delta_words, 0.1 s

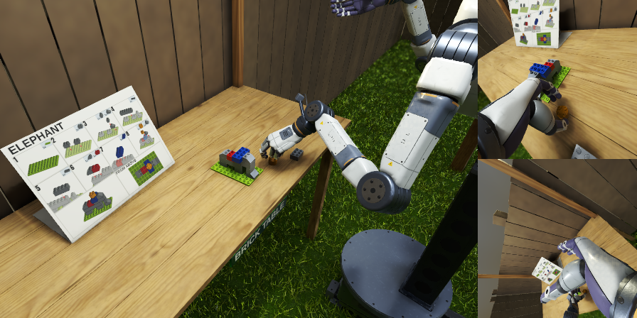R 373 252 1210, -79 -7 -61, -58 41 70, 96, tips 15 -12 123, 21 106 124, 4 106 125, -13 107 122, -28 104 102. L 124 685 908, -10 95 31, 96 1 29, 47, tips 15 -16 124, 23 -77 126, 6 -78 125, -10 -40 66, -21 -39 59. Base. Camera 735, 0 62 79, 100 0 0

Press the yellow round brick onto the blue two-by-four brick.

R right 0 L down 3 away 1 tipaway 0 close 1t500500500i500500500m500500500r500500500l500500500
